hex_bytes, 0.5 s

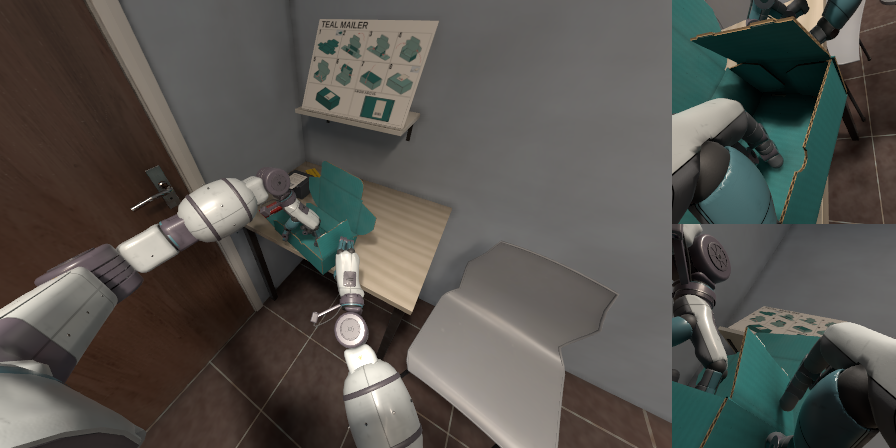R 21 561 474, -3 36 93, 8 -93 36, 12, tips 23 35 151, 23 83 152, 9 54 89. L -123 612 558, -20 98 2, -98 -20 3, 66, tips 22 4 153, 23 -111 155, 9 -54 93. Base. Head 18 44. Camera 1426, 0 69 72, 100 0 0

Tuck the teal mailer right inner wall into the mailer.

73C7DE8066CC80AC53B487F47748187EA8AC82180080781D8008008008008008009517F57F48037EF7B780D800800800800800800800800
